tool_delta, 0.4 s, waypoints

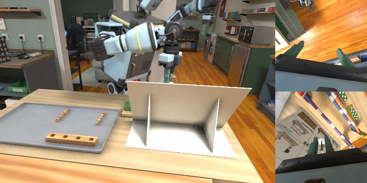R 139 258 724, 0 100 1, 64 0 77, 22. L 525 109 1402, 0 100 0, 68 0 73, 110. Base. Camera 1339, 0 40 92, 100 -1 0

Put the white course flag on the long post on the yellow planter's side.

R400609500500499449478 L500500500500500500500 B500500500
